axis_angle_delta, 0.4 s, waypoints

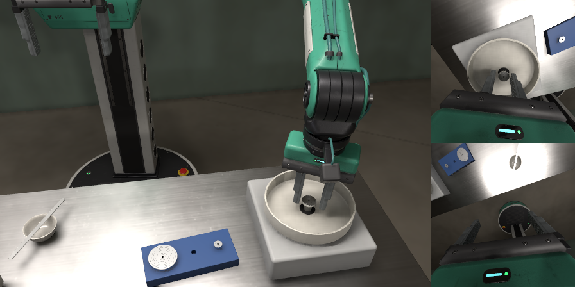R 569 106 314, 0 0 -100, 0 -100 0, 110. L 711 512 94, 0 -2 -100, -35 -94 2, 34. Camera 1177 342 589, -78 1 -62, 1 100 0

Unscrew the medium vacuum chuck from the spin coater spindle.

right position: 0.0 -0.1 0.0; rotation: 0.72 -0.68 -0.11 0.1
left position: 0.0 -0.1 0.1; rotation: 0.00 -0.01 -1.00 35.0
